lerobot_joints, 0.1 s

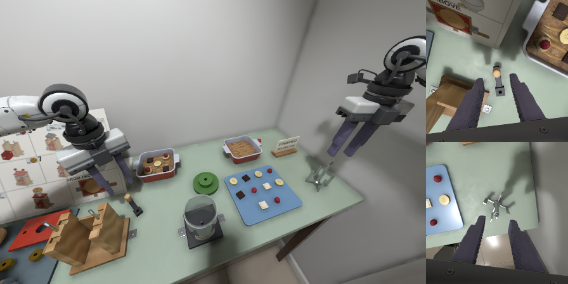R joints 106 58 -92 83 -83 103 -155, 496 -386 1021, 0 0 -100, 0 -100 0, 40. L joints 104 63 -97 114 -83 92 -80, 408 293 949, 0 1 -100, 77 -64 -1, 44. Torso joints 336. Base. Camera 156 2 1317, 79 2 -62, 3 -100 0
{"right_j1.pos": 106.3, "right_j2.pos": 57.9, "right_j3.pos": -92.0, "right_j4.pos": 82.6, "right_j5.pos": -82.8, "right_j6.pos": 102.9, "right_j7.pos": -154.6, "right_grip.pos": 31, "left_j1.pos": 103.6, "left_j2.pos": 63.4, "left_j3.pos": -97.3, "left_j4.pos": 114.0, "left_j5.pos": -82.6, "left_j6.pos": 92.4, "left_j7.pos": -79.6, "left_grip.pos": 34, "t1.pos": 335.9, "forward.pos": 0.0, "left.pos": 0.0, "turn_left.pos": 0.0}

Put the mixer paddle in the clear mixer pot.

{"right_j1.pos": 105.8, "right_j2.pos": 58.0, "right_j3.pos": -92.1, "right_j4.pos": 82.9, "right_j5.pos": -83.0, "right_j6.pos": 102.3, "right_j7.pos": -154.5, "right_grip.pos": 31, "left_j1.pos": 103.6, "left_j2.pos": 63.4, "left_j3.pos": -97.3, "left_j4.pos": 114.0, "left_j5.pos": -82.6, "left_j6.pos": 92.4, "left_j7.pos": -79.6, "left_grip.pos": 34, "t1.pos": 335.8, "forward.pos": 0.0, "left.pos": 0.0, "turn_left.pos": 0.0}
